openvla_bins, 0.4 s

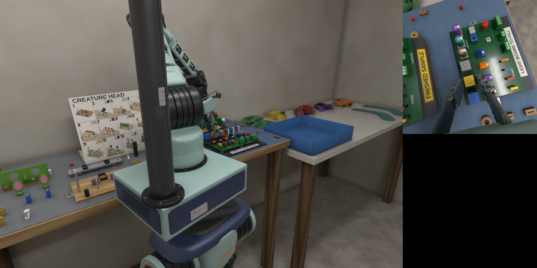R 57 -11 1212, 29 83 47, 55 25 -79, 38. Base. Camera 448, -3 -94 -33

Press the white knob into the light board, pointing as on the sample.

127 122 125 128 128 128 70 128 128 128
